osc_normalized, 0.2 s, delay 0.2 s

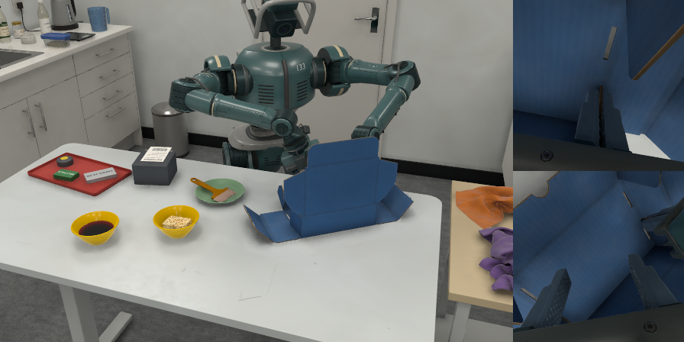R 519 -25 103, 13 43 -89, 37 82 45, 63. L 568 112 27, 20 0 -98, -3 100 -1, 2. Base. Camera 1720 -516 811, -86 22 -46, 26 97 -2

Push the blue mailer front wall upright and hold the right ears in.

[-0.018, -0.076, 0.009, -0.062, 0.075, -0.189, -0.78, 0.000, 0.000, 0.000, 0.000, 0.000, 0.000, 1.00, 0.000, 0.000, 0.000]
